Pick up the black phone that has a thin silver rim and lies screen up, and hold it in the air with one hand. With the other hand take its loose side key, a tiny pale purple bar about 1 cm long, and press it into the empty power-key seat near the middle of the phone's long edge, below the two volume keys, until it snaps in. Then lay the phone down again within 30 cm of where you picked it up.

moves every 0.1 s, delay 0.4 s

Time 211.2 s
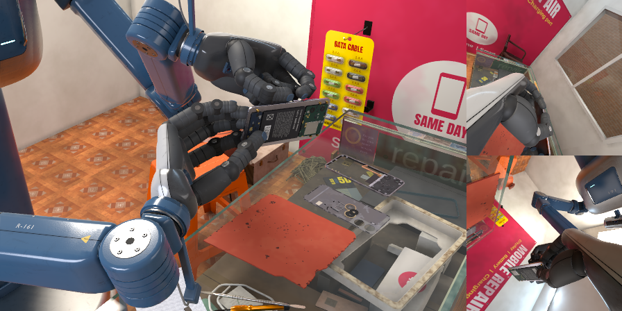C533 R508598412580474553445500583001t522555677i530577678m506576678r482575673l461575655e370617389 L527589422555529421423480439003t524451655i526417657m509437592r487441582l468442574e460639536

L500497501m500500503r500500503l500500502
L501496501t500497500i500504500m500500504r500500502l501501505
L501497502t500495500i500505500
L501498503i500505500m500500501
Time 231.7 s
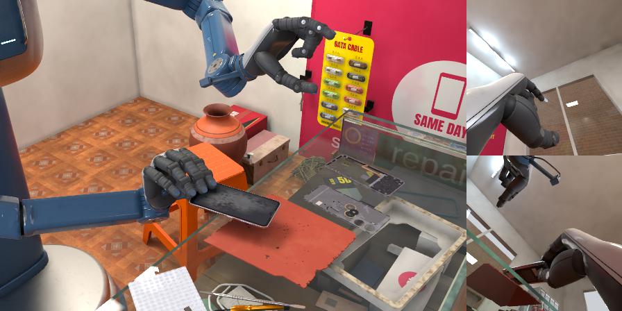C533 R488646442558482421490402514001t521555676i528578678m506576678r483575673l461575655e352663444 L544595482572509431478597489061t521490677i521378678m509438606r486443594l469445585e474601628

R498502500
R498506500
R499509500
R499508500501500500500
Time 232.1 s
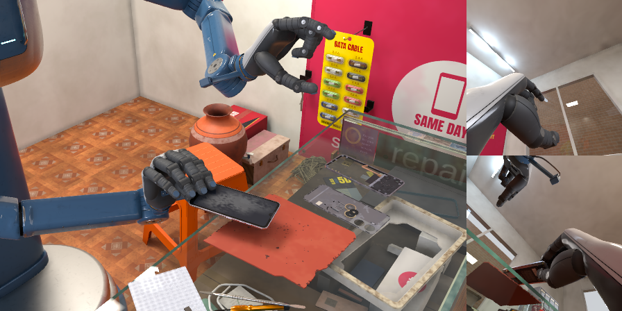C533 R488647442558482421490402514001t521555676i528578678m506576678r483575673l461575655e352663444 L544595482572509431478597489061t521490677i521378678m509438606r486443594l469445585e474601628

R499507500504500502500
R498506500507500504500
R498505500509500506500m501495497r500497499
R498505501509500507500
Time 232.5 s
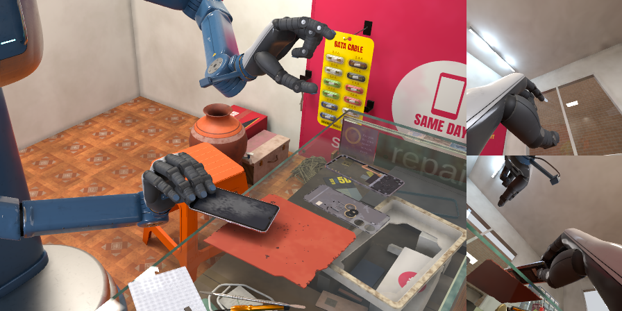C533 R488649442558482421490402514001t521555676i528578678m506576678r483575673l461575655e352663445 L544595482572509431478597489061t521490677i521378678m509438606r486443594l469445585e474601628

R498503500506500504500
R498501500
Re503499498
hold
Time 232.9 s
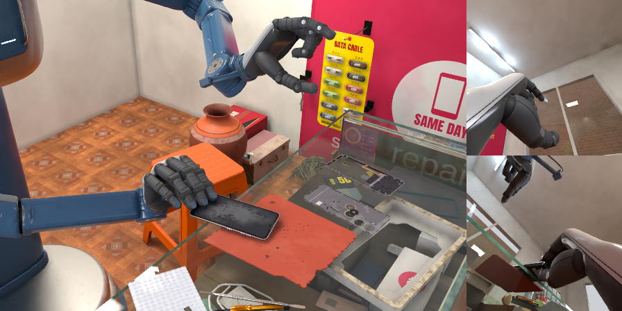C533 R488653442559493420496400505001t521555676i528577678m506576678r483574673l461575655e349665448 L544595482572509431478597489061t521490677i521378678m509438606r486443594l469445585e474601628

R498499500
hold
Rt501521493i500488496m500496499
R498500500t500507498i500496499m500499500r500499500
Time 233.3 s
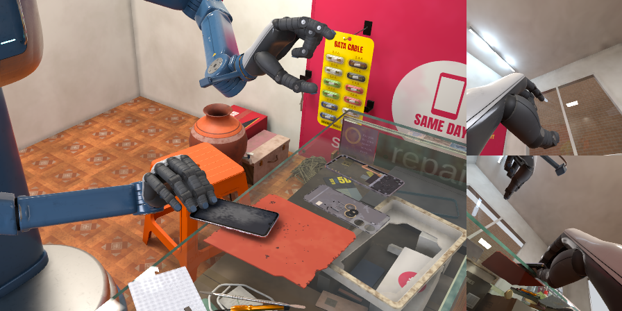C533 R488655442559500419499400500001t521555677i528577677m506576678r482575673l461575655e347666449 L544595482572509431478597489061t521490677i521378678m509438606r486443594l469445585e474601628

R499501500t500500499i500501500m500501500r500501500
Rt500500499l500501500
Ri500501500r500501499l500502500
Rt500499500i500501500m500501500l500502500
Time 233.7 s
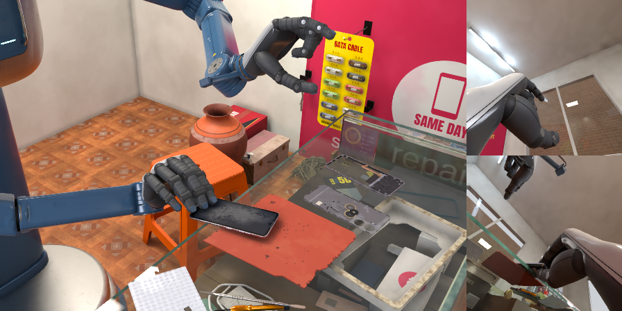C533 R488655442559499419499400500001t521554677i528577677m506576678r482575673l461575655e347666448 L544595482572509431478597489061t521490677i521378678m509438606r486443594l469445585e474601628

Rt500498500i500503499m500503499r500503500l500504500
Rt500494500i500508499m500508499r500509500l500508500
R497499500t501492500i501511500m500510500r500510499l501509500
R493499501500500500500t501494500i501507501r500510499l501508500
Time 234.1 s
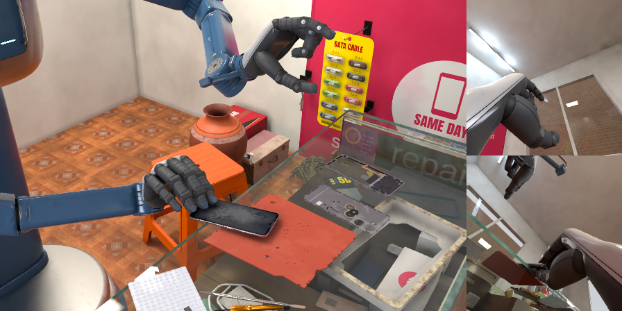C533 R488655442559500419499400500005t521552676i528579678m506578678r482577673l461576655e347666448 L544595482572509431478597489061t521490677i521378678m509438606r486443594l469445585e474601628

R489498503i501502501m500503500r500505500l499509500
R483498505
R479498506500500500500
R481499505r500499500e488503498
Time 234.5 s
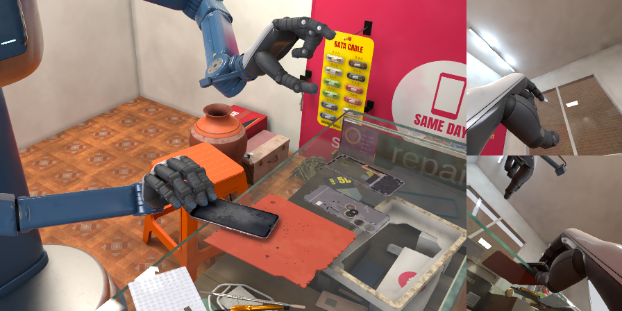C533 R488655442559500419500400500021t521545676i529588677m506588678r482586673l462585655e347666449 L544595482572509431478597489061t521490677i521378678m509438606r486443594l469445585e474601628

R487499503e494501498
R493499501e500499500
R497499500e502499501
Re504499501
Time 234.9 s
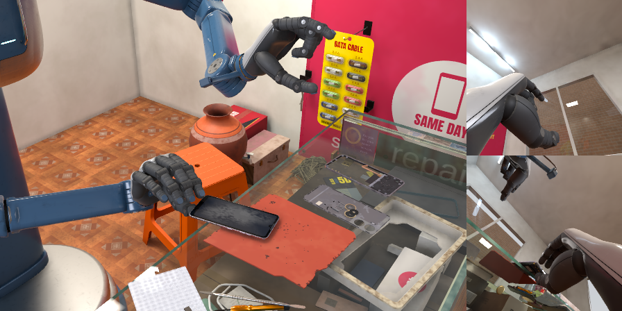C533 R481656444559501420501400500023t521544676i530589678m506589678r482590673l461592655e341668448 L544595482572509431478597489061t521490677i521378678m509438606r486443594l469445585e474601628

hold
hold
R498494499
R498489498
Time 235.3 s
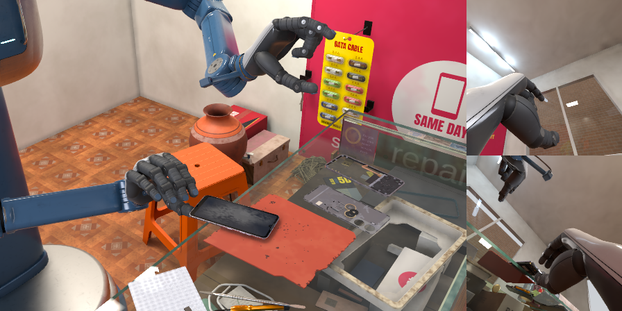C533 R479655445559500420500400500023t521544676i530588678m506589677r482589673l461592655e338668447 L544595482572509431478597489061t521490677i521378678m509438606r486443594l469445585e474601628

R498484497
R500483497
R507488494
R514495492
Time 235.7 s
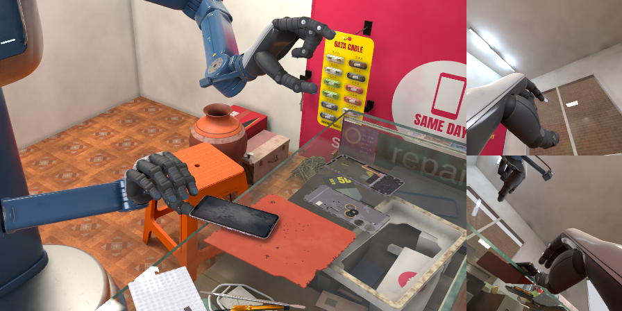C533 R478655444559500419500400500023t521544676i530588678m506589677r482589673l461592655e338668447 L544595482572509431478597489061t521490677i521378678m509438606r486443594l469445585e474601628

R518498491e520494497
R518499491e520493497
R514499492e516494499
R509498495
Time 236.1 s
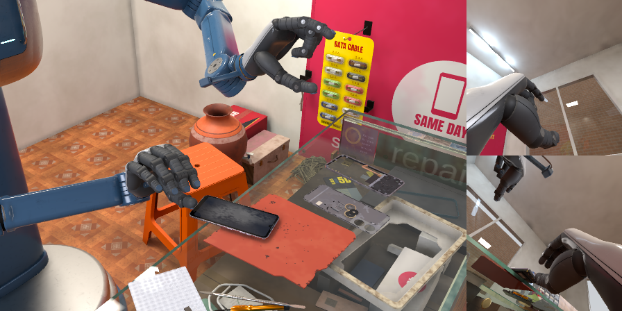C533 R480649443559500419500400500023t521544676i530588678m506589678r482589673l461592655e339668446 L544595482572509431478597489061t521490677i521378678m509438606r486443594l469445585e474601628

R503499497t500501500
hold
Rt500501501
hold
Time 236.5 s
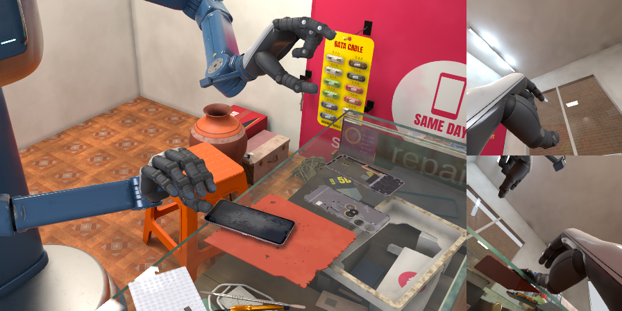C533 R488649439559500419500400500023t521544676i530588678m506589678r482589673l461592655e346665445 L544595482572509431478597489061t521490677i521378678m509438606r486443594l469445585e474601628

hold
Rt501500500
R498499501
R492498505t501499499
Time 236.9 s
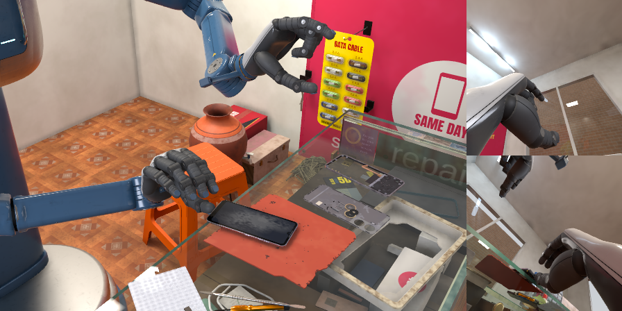C533 R489649439559500419500400500022t521545677i530588678m506589678r482589673l461592655e347665445 L544595482572509431478597489061t521490677i521378678m509438606r486443594l469445585e474601628

R484498511
R473495515t500499500
R465492517e476508500 L498498500
R461487514e473507496
R462484509e473506495
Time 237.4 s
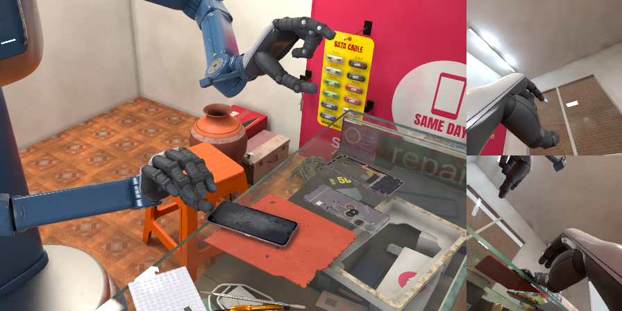C533 R487649440559500419500400500022t522545677i530588678m506589678r482589673l461592655e346666446 L544595482572509431478597489061t521490677i521378678m509438606r486443594l469445585e474601628

R469485505e478504496
R477489504e486502497
R488494502
hold
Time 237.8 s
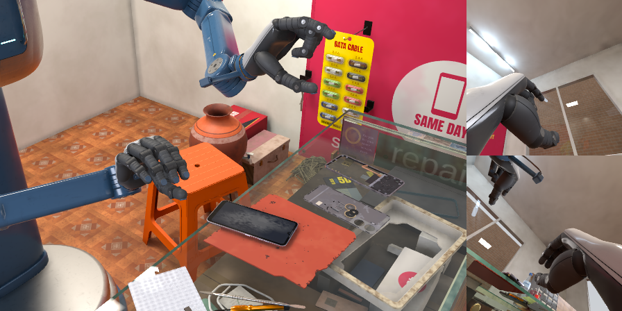C533 R474646446560501420501400499023t522544677i530588678m506589678r482589673l461592655e334669445 L544595482572509431478597489061t521490677i521378678m509438606r486443594l469445585e474601628

R499499500
hold
hold
hold
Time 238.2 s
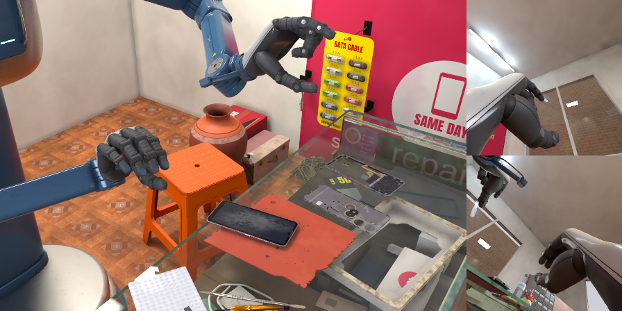C533 R464641448560501420501400500023t522544677i530588678m506589678r482589673l461592655e326670444 L544595482572509431478597489061t521490677i521378678m509438606r486443594l469445585e474601628

hold
hold
hold
hold
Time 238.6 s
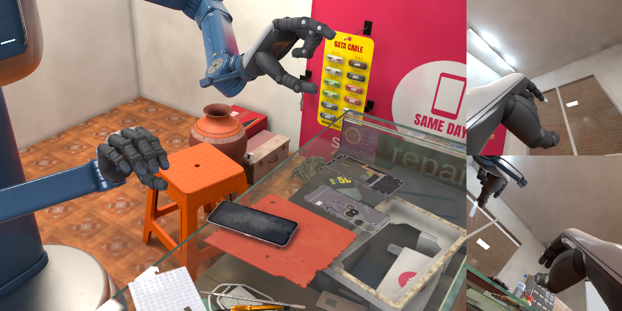C533 R464641448559500419500400500023t522544677i530588678m506589678r482589673l461592655e326670444 L544595482572509431478597489061t521490677i521378678m509438606r486443594l469445585e474601628

hold
hold
hold
hold
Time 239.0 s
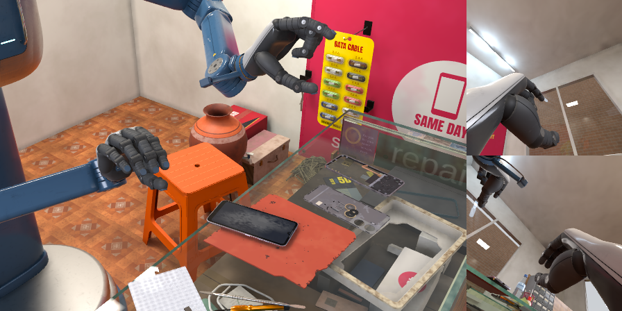C533 R464641448559500419500400500023t522544677i530588678m506589678r482589673l461592655e326670444 L544595482572509431478597489061t521490677i521378678m509438606r486443594l469445585e474601628

done
